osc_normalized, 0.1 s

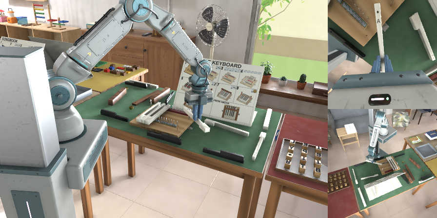R 322 -483 885, 0 0 -100, 44 -90 0, 11. Base. Camera -759 -412 1431, 90 6 -43, 8 -100 2

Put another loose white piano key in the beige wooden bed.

[0.107, 0.122, -0.004, 0.002, 0.013, -0.220, 1.00, 0.000, 0.000, 0.000]
